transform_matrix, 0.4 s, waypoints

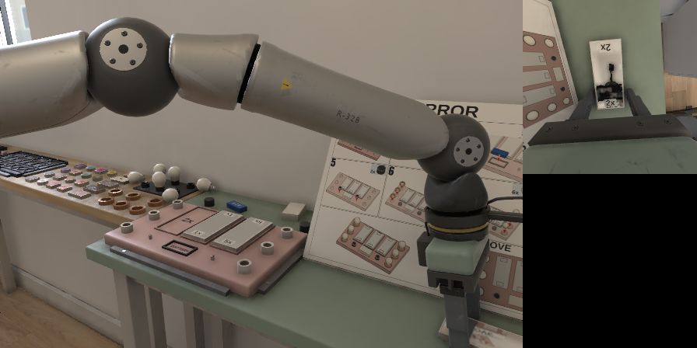R 791 -25 738, 14 -14 -98, -71 -71 0, 61. Base. Camera 489 -390 1061, 12 95 -30, 99 -13 -1
matrix: 0.693 -0.707 0.141 0.791 -0.694 -0.707 -0.139 -0.025 0.198 -0.001 -0.980 0.738; gripper: 0.061
base: 0.000 0.000 0.000

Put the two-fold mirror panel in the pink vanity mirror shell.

matrix: 0.693 -0.707 0.140 0.791 -0.693 -0.707 -0.139 -0.024 0.198 -0.001 -0.980 0.745; gripper: 0.041
base: 0.000 0.000 -0.001
